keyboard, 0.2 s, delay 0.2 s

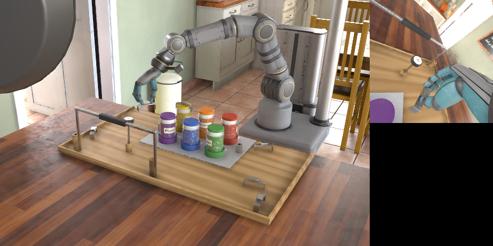R -123 546 1356, 0 100 0, -94 0 -33, 18, tips 13 24 104, 21 54 106, 6 55 105. Base. Camera 705, 1 42 91, 100 -2 0

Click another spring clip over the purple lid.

> d12 r2 s1 e8 x15
